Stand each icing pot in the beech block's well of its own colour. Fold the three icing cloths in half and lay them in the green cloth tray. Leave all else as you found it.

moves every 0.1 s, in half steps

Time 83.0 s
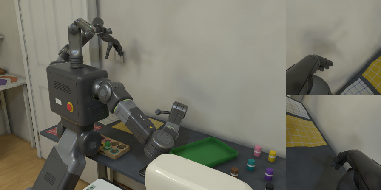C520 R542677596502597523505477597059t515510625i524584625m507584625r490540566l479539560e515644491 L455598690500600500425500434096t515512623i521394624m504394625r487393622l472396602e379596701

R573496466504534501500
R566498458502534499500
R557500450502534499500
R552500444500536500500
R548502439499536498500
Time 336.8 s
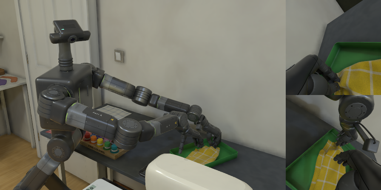C520 R557687560499600499580501560096t515488623i521606624m504606625r487607621l473602604e483629490 L596701587507600507401506514000t515461625i522449626m506451626r487453622l472451609e497639617

Lt503475488i498513494m499503497r500494500l499494501
L496498499t501499497i499493500m498489500r499485501l498484501
Lt500515500i500482500m499484500r499477500l500478500
Lt500519500i499480499m499479500r500482500
Lt500518501i498484499r501490499l501491499
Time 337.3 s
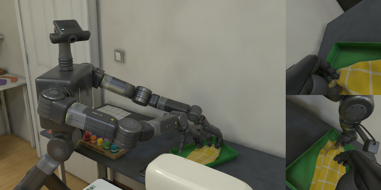C520 R557687560499600499580501560096t515488623i521606624m504606625r487607621l473602604e483629490 L596701586507600507401506513021t515471624i522434626m504436625r486432622l471431610e497638616

Lt500508500i499494499m500493500r501496499l501495499
Lt500502500i499499500
Ll501498500
hold
Lt500499500
hold
Lt500497500i500501500m500501500r500504500l500505500
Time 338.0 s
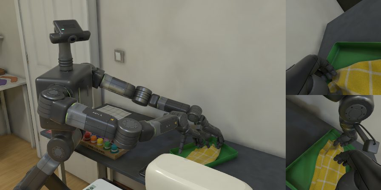C520 R557687560499600499580501560096t515488623i521606624m504606625r487607621l473602604e483629490 L596701586507600507401506513034t515478624i521428625m504428625r487428621l473426609e497638616

Lt500493499i500503499m500502499r500505500l500506500
Lt500492499i500504500
L496490501t500495499i500503500m500502500r500503500
L496482501t500505501i500498501m500499501r500495500l500495500
L496476499m500498501
